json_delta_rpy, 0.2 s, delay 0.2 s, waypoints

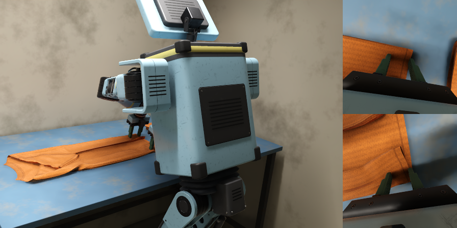R 337 -79 819, 26 1 -96, 0 -100 -1, 44. L 532 -86 818, 27 0 -96, -2 -100 -1, 46. Base. Camera -902 925 1437, 72 -64 -27, -64 -76 8

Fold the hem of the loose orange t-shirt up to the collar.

{"right": {"position": {"x": -0.2, "y": -0.1, "z": -4.8}, "rotation": {"roll": 0.0, "pitch": 0.5, "yaw": -0.3}, "grip": 0.42}, "left": {"position": {"x": 0.0, "y": 1.0, "z": -4.2}, "rotation": {"roll": 0.0, "pitch": 0.6, "yaw": 0.0}}, "base": {"forward": 0.0, "left": -0.2, "turn_left": 0.0}}
